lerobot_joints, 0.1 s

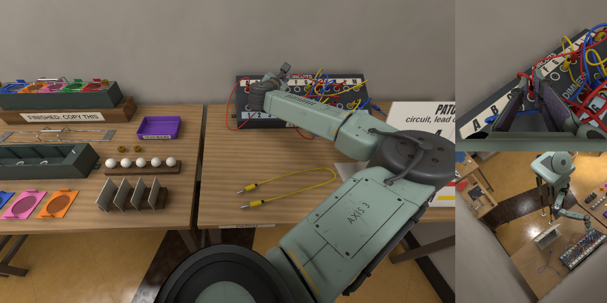R joints 65 104 -95 104 -160 68 116, 913 -245 1000, 83 -52 -18, -55 -75 -37, 9. Torso joints 584. Base. Head -2 47. Camera 235 -3 1313, 68 -2 -73, -3 -100 0
{"j1.pos": 65.5, "j2.pos": 103.7, "j3.pos": -94.7, "j4.pos": 104.0, "j5.pos": -159.7, "j6.pos": 68.4, "j7.pos": 116.4, "grip.pos": 8, "t1.pos": 583.8, "forward.pos": 0.0, "left.pos": 0.0, "turn_left.pos": 0.0, "pan.pos": -1.9, "tilt.pos": 47.0}

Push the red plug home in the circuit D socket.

{"j1.pos": 64.1, "j2.pos": 101.9, "j3.pos": -96.1, "j4.pos": 102.1, "j5.pos": -161.5, "j6.pos": 67.6, "j7.pos": 116.9, "grip.pos": 8, "t1.pos": 583.5, "forward.pos": 0.1, "left.pos": -0.1, "turn_left.pos": 0.0, "pan.pos": -1.9, "tilt.pos": 47.0}
